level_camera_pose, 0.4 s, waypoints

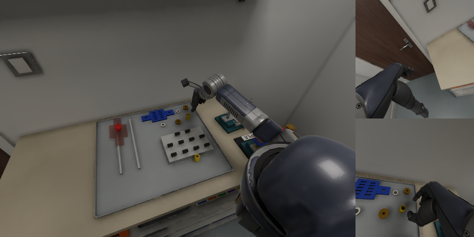R 75 515 616, -25 97 1, 7 1 100, 17, tips 15 24 124, 15 69 125, 6 43 74, -10 40 66, -21 39 59. L -561 260 -60, 0 100 0, 56 0 -83, 96, tips 15 12 123, 21 -106 124, 4 -106 125, -13 -107 122, -28 -104 102. Base. Head -34 44. Camera 606, 0 70 72, 100 0 0
R519629404475597501507501600017t500500500i500500500m500500500r500500500l500500500 L360565235500600500556500417096t500500500i500500500m500500500r500500500l500500500 B500500500 E500500

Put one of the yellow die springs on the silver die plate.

R514636404473596501502499600020t500499501i500502500m500500501r500500501l500500501
